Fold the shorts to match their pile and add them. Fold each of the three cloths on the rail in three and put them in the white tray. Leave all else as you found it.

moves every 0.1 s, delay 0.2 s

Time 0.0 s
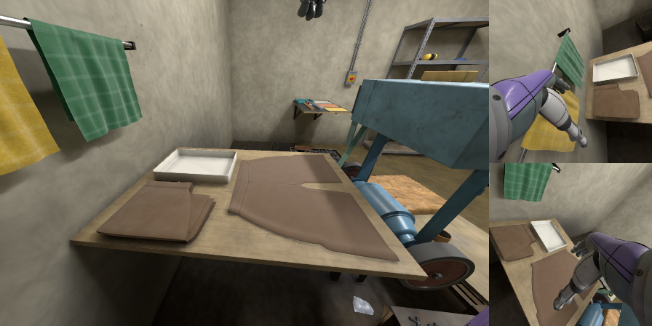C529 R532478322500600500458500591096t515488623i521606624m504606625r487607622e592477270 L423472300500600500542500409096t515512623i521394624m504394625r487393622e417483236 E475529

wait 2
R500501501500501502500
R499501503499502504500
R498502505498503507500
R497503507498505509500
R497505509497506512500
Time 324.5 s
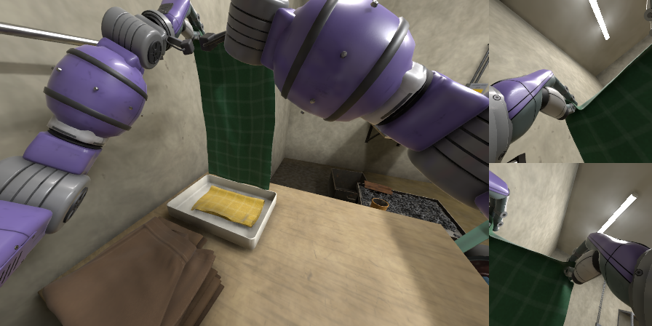C526 R513470369523524594505403524000t519546621i522556626m504548623r488547621e563515288 L470470389523525594494597476000t517452621i522445626m504450625r488453621e425537299 E507526

hold
hold
hold
hold
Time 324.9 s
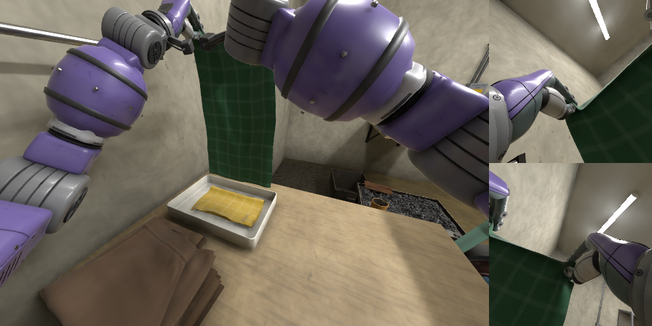C526 R513470369523524594505403524000t519546621i522556626m504548623r488547621e563515288 L470470389523525594494597476000t517452621i522445626m504450625r488453621e425537299 E507526

hold
hold
hold
hold
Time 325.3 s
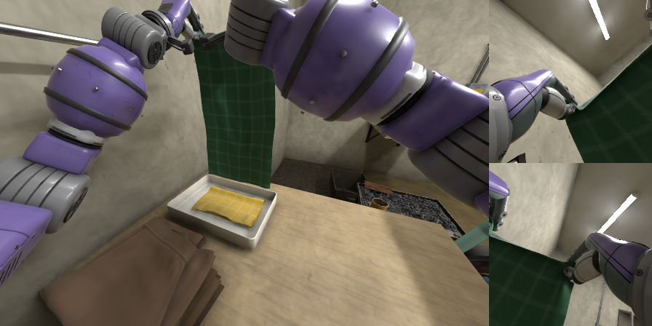C526 R513470369523524594505403524000t519546621i522556626m504548623r488547621e563515288 L470470389523525594494597476000t517452621i522445626m504450625r488453621e425537299 E507526

hold
hold
hold
R500502502 L499501502
R499504505 L499503505
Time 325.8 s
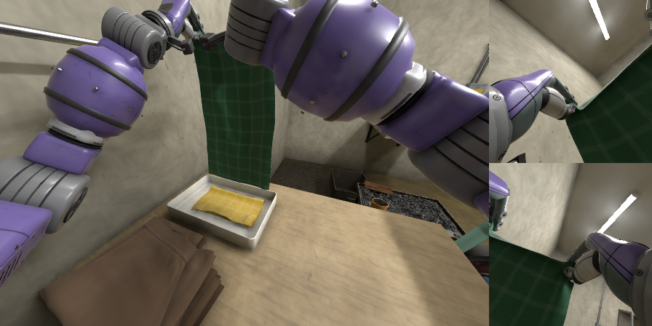C526 R513470369523524594505403524000t519546621i522556626m504548623r488547621e563515288 L470470389523525594494597476000t517452621i522445626m504450625r488453621e425537299 E507526

R498506509499500500500 L498505509499500500500
R497508511 L498507511
R498509511499500501500 L498508511499500500500
R498509511499500501500 L498509511
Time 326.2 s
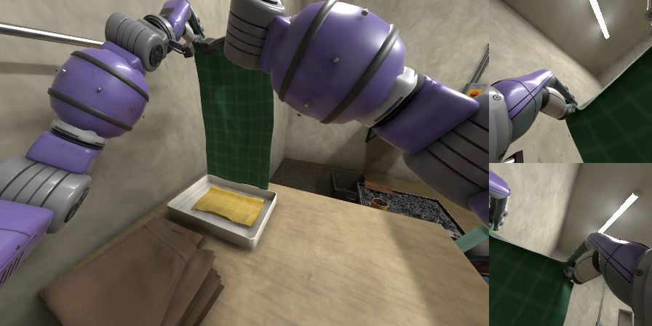C526 R513472372523525594506403524000t519546621i522556626m504548623r488547621e562516289 L469471392523525594494597475000t517452621i522445626m504450625r488453621e426537299 E507526

R498509511 L498509511499500500500
R498511511499500500500 L498509511
R499511510498500500500 L498510510499500501500
R500511509 L500510509
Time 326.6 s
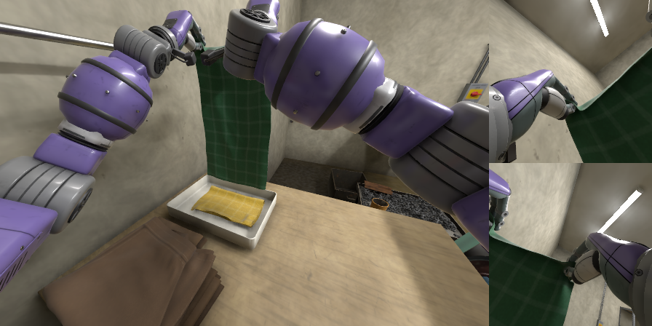C526 R512476376523526594506404526000t519546621i522556626m504548623r488547621e560518290 L468475396523527594494596474000t517452621i522445626m504450625r488453621e427538299 E507526

R501511508 L500510509498500500500
R501511508499500501500 L502511508
R502511508498500501500 L502511508499500500500
R502511507e500502501 L503511507499500501500
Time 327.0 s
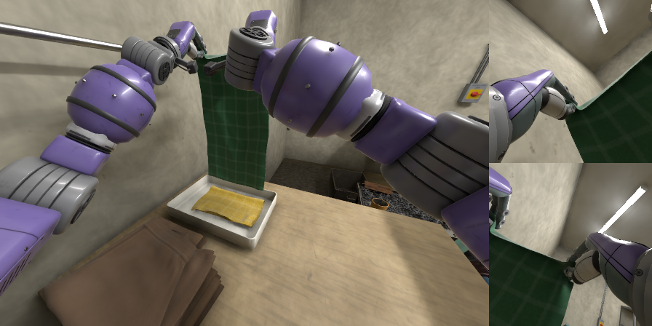C526 R512481380523528593507404527000t519546621i522556626m504548623r488547621e559521290 L468480400523529593493596472000t517452621i522445626m504450625r488453621e428538300 E507526

R503512506498500500500e501502501 L503511506498500501500
R504513506e502503501 L503512506
R503514506498500501500 L503513506498500500500
R503513506498500501500 L502513506
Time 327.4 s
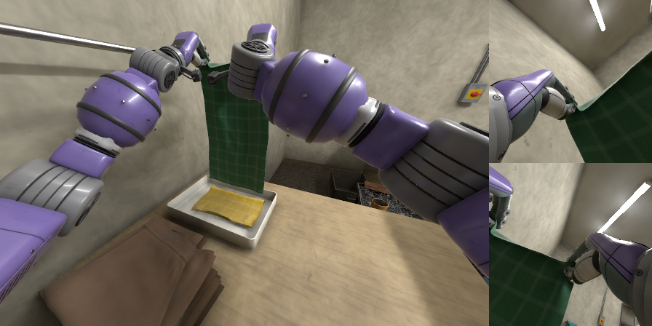C526 R513486383523531592507405530000t519546621i522556626m504548623r488547621e559522291 L469485403522531592492595470000t517452621i522445626m504450625r488453621e429539300 E507526

R502513505 L502513505498501500500
R502512505498500500500 L502513505
R502510504 L502510504499500501500
R502507503 L502508503
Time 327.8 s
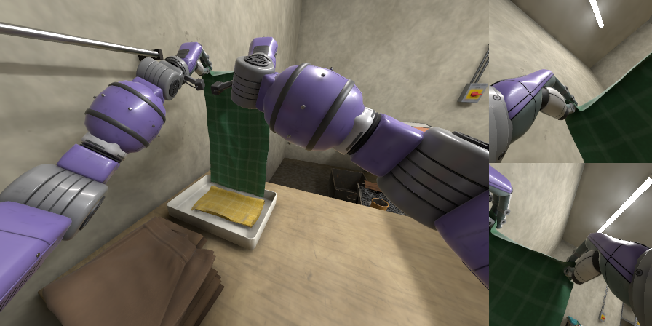C526 R514492385522533592508406532000t519546621i522556626m504548623r488547621e559525291 L470490406523533591492594468000t517452621i522445626m504450625r488453621e430541300 E507526

R501504501 L501503501499500500500
R500501500
hold
hold
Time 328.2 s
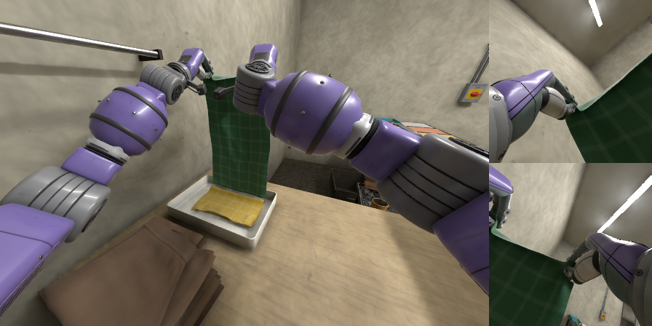C526 R514494386522534591508406533000t519546621i522556626m504548623r488547621e560527291 L471493407523534591492594467000t517452621i522445626m504450625r488453621e430542300 E507526

hold
hold
L500500499
hold
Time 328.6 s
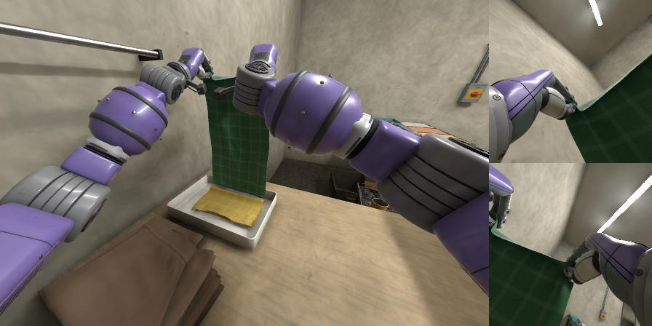C526 R514494386522534591508406533000t519546621i522556626m504548623r488547621e560527291 L471493407523534591492594467000t517452621i522445626m504450625r488453621e430542300 E507526

hold
L500500500
hold
hold
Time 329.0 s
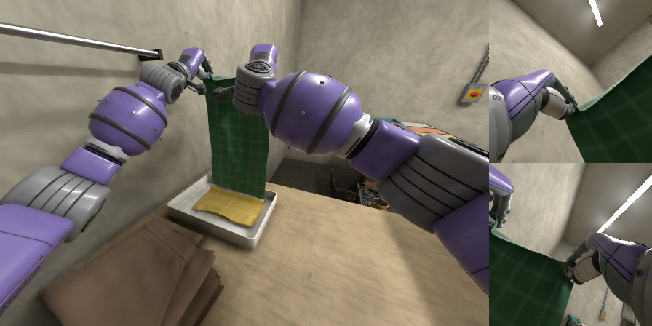C526 R514494386522534591508406533000t519546621i522556626m504548623r488547621e560527291 L471493406523534591492594467000t517452621i522445626m504450625r488453621e430543300 E507526

hold
hold
hold
hold
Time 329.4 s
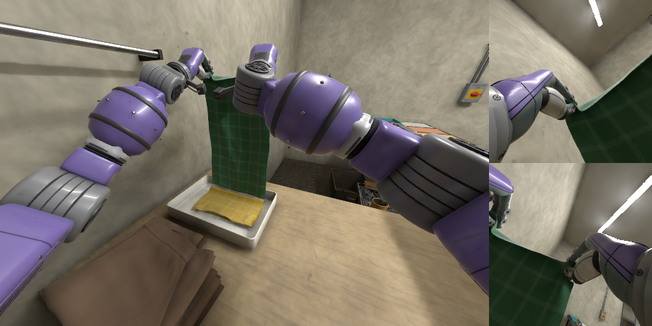C526 R514494386522534591508406533000t519546621i522556626m504548623r488547621e560527291 L471493406523534591492594467000t517452621i522445626m504450625r488453621e430543300 E507526

hold
R499501497 L498501497
R497502493499500500500 L497502493
R495504490 L495504489499500500500
R494505487499500501500 L494505487
R493506485498500501500 L492506486499500501500
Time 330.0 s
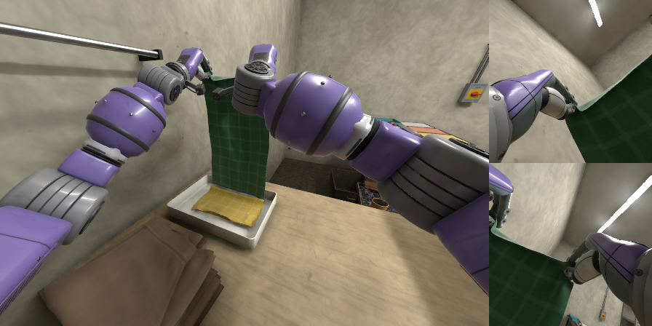C526 R514495385522534591508406534000t519546621i522556626m504548623r488547621e560527291 L470493405523534591492594467000t517452621i522445626m504450625r488453621e429544300 E507526

R493507485 L492507485498500501500
R493507486498501500500e503500499 L493507485
R493508485498501500500 L493508485498500500500e484506492
R493507485498500501500 L494508486497500501500
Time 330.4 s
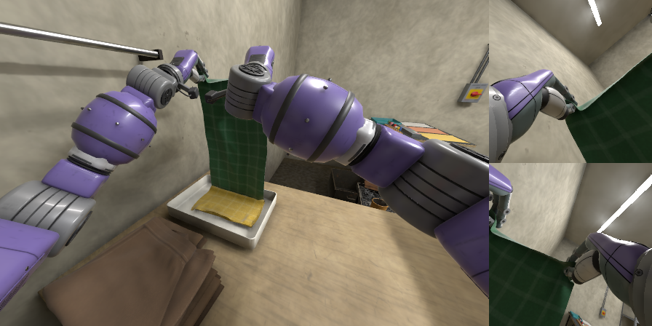C526 R511497379522536591509407535000t519546621i522556626m504548623r488547621e561529291 L467496399522536590491593465000t517452621i522445626m504450625r488453621e423548297 E507526

R493509486497500501500 L493507486497500501500
R494510487496500501500 L494510486497500501500
R493509486497500501500i497479491 L493510486497501501500
R493510486497500500500 L494510486497501501500
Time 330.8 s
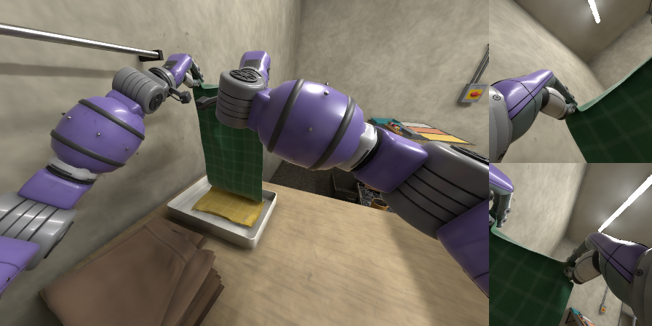C526 R508501373522539589510408538000t519546621i522556626m504548623r488547621e562529291 L465500393522540589490592462000t517452621i522445626m504450625r488453621e417550294 E507526

R493510487497500500500 L493510487497500500500
R494511488497500501500 L494511488497500500500
R495511488497500501500 L494512489497500501500
R494512488496500501500 L494512489497499501500
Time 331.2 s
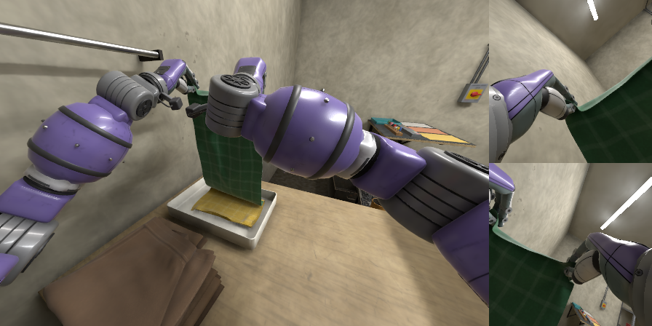C526 R505505367521543588510410542000t519546621i522556626m504548623r488547621e561531292 L462504387522543588490590458000t517452621i522445626m504450625r488453621e411553290 E507526

R494512488496500501500 L495512488496499501500
R494513489497499501500 L495513488496499501500
R495514489497499500500e501503500 L495513489497499501500
R496514490497499500500 L495514490497499501500
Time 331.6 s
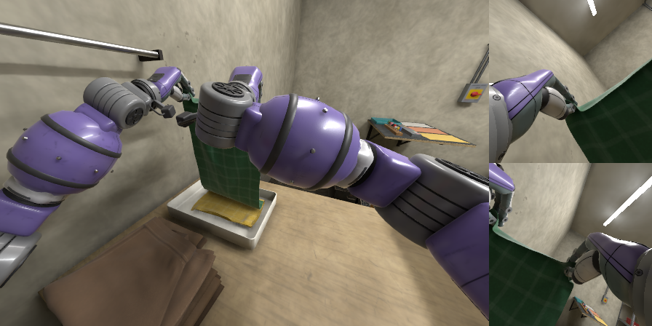C526 R503511362520548585511412547000t519546621i522556626m504548623r488547621e561534292 L459509382520548586489588454000t517452621i522445627m504450625r488453621e407555286 E507526

R496514490497499501500 L496514490497499501500
R495515491496499501500 L496515491497499501500
R495515491496499501500 L496515492497499500500
R496515492 L496516492496499500500
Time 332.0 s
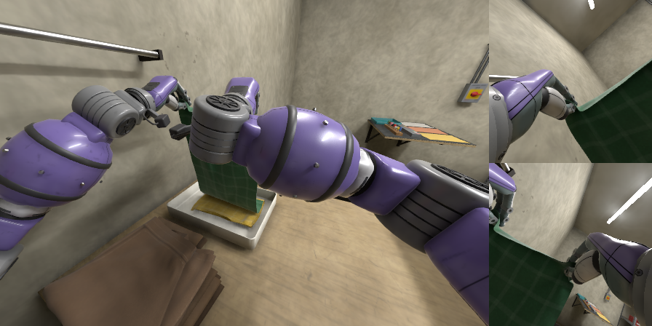C526 R501517357518551584511414550000t518546621i522556626m504548623r488547621e561536292 L457515377518551584489586450000t517452621i522445627m504450625r488453621e403557282 E507526

R497516493497500501500 L497516493
R497516494496500500500 L497516494497500501500
R497516494497499500500e500505500 L497516494496500501500
R497517494497499501500e501506500 L497516494497499501500e492501491
